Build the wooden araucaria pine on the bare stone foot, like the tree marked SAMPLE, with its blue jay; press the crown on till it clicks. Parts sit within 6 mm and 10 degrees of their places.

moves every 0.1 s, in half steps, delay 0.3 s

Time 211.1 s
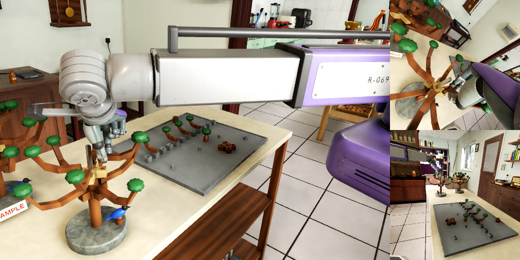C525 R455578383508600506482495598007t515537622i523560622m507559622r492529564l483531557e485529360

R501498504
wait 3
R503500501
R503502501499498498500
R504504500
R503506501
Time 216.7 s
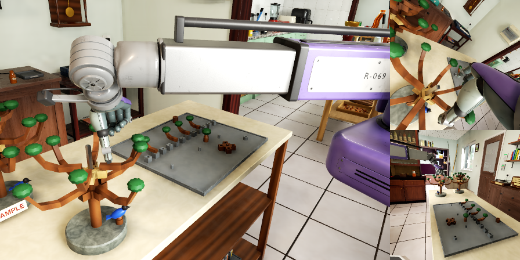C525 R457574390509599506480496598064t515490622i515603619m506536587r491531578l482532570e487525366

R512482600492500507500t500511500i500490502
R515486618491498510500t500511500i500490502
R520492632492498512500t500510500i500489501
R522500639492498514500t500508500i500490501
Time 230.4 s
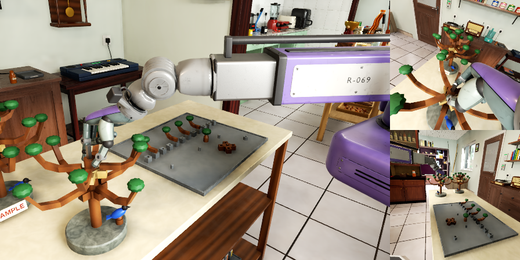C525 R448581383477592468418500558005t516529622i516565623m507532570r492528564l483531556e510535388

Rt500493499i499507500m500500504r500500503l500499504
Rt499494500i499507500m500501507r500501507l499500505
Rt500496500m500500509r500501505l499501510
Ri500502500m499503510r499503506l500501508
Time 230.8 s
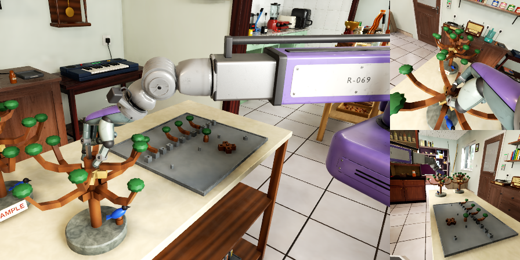C525 R448581383477592468418500558007t515527622i516567623m507532570r492528565l483531557e510535388

Rr499502507l500502507
Ri500499500m500502505l500501502
Rm500501503r500500504l500501502
Rm500501503r500500502l500500502
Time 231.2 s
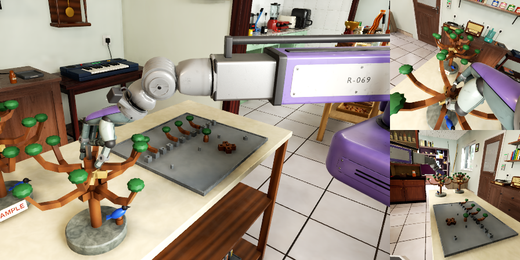C525 R448581383477592468418500558016t515522621i515573623m506533580r492530572l482531566e510535388

Rm500501503l500500503
Rm500501502
R500494500
R500484500m500501501
R503474501
R508468514500498500500
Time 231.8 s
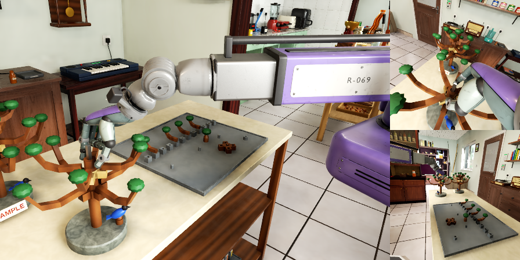C525 R448581383477592468418500558017t515522621i515572623m506536586r491531578l482532570e510535388

R518466536499496498500
R528468558499492498500t500496500i500505500
R539470569499490498500t500492500i500509500
R547476574499488498500t500489501i500511500
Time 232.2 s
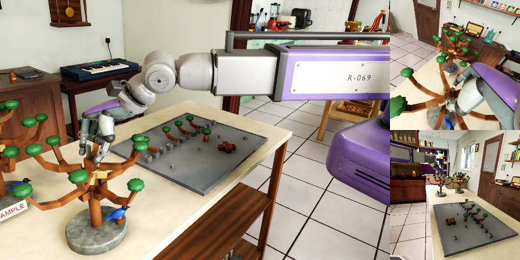C525 R449576386478592468418500557017t515522621i515572623m507536587r491531578l482532570e511530391

R554484576499486498500t500488501i500512500
R562490579499486498500t500488500i500511499
R565496582499484498500t500491500i500509499
R568504583499484498500
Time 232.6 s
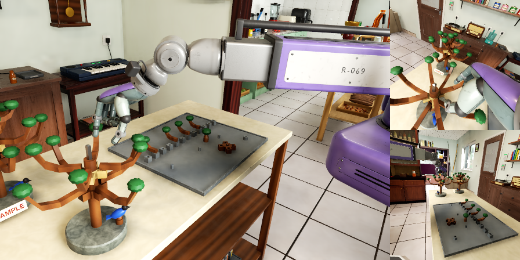C525 R456571397481592466414501551030t515514622i515582623m507536587r491531578l482532570e518526404

R568514583500482500500
R568522583500482500500
R568528585500482500500
R568534585499482498500
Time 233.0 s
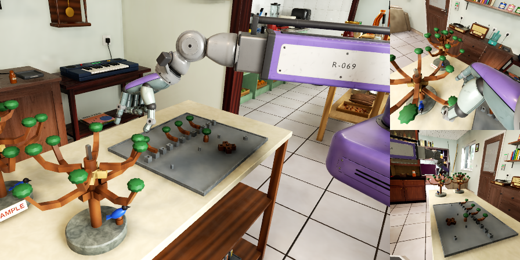C525 R469571413485592464409502542046t515503622i515592622m507536587r491531578l482532570e529527420

R569540587501482497500
R570542585501482497500
R572544584502482499500
R572546582502482499500
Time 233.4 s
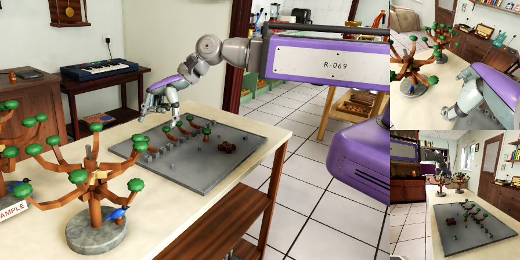C525 R481577429490592462405502531046t515503622i515592622m507536587r491531578l482532570e539532436

R572548584502482499500
R572548582502484499500
R573548579502484499500
R573548579502484499500
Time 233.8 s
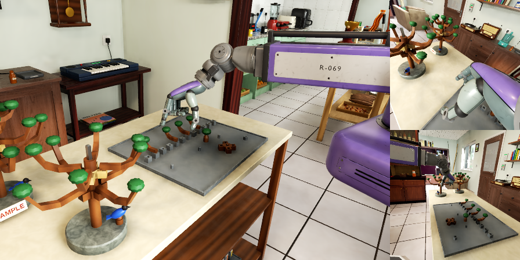C525 R497588447495592461402502517046t515503622i515592622m507536587r491531578l482532570e548539451

R573548579502482499500
R570548578502482499500
R569550576502484499500
R567548575502486499500
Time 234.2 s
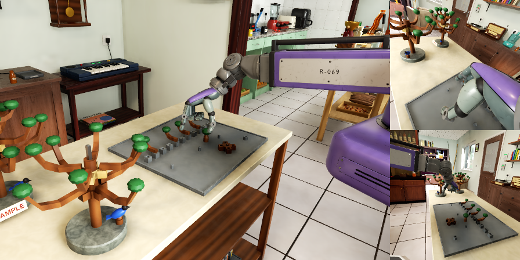C525 R510597463499592462400501507046t515503622i515592622m507536587r491531578l482532570e557547466

R565546572504486499500
R562544568504484499500
R557542562502486499500
R552540558502488499500
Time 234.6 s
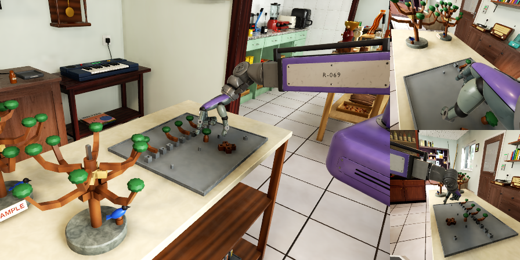C525 R523607477502593463400501497046t515503622i515592622m507536587r491531578l482532570e564555481

R546538549503490501500
R536532538503492501500
R525526527500494500500
R515516516500496500500
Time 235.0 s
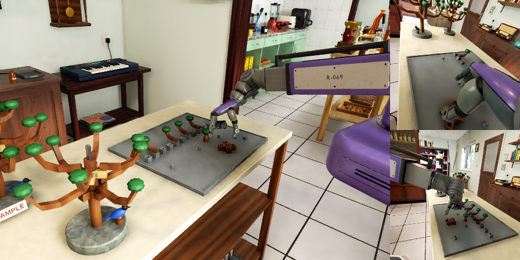C525 R532614488505593464401501489046t515503622i515592622m507536587r491531578l482532570e570562493

hold
hold
hold
R502500499
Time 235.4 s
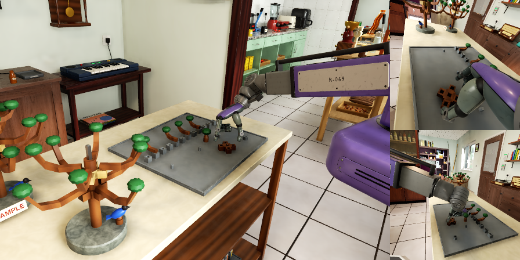C525 R537619493505593464401500485046t515503622i515592622m507536587r491531578l482532570e573566497

R502500499
hold
R501500497
hold
hold
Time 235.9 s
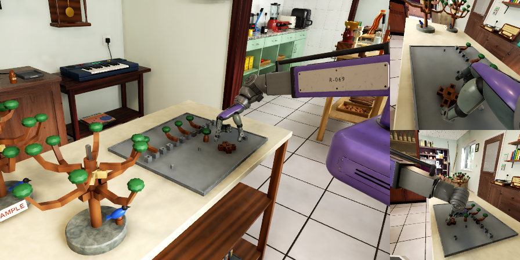C525 R537619492505593464401500485046t515503622i515592622m507536587r491531578l482532570e573566497

hold
R503506501
R503514501
R501522502
R500524500
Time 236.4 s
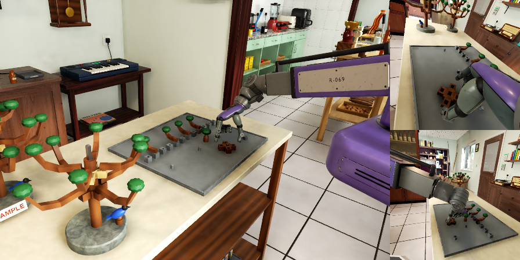C525 R537620492505593464401500485046t515503622i515592622m507536587r491531578l482532570e573566497

R500520500
R502514499
R502506499
hold
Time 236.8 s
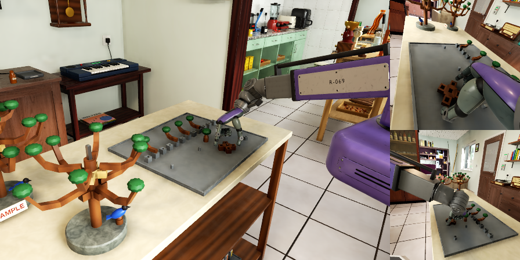C525 R536624492505593464401500485046t515503622i515592622m507536587r491531578l482532570e572570497

hold
Rt500504500i500497501
R502500499t500505500i500495501
Rt500505500
Ri500495501
Rt500502500i500495501
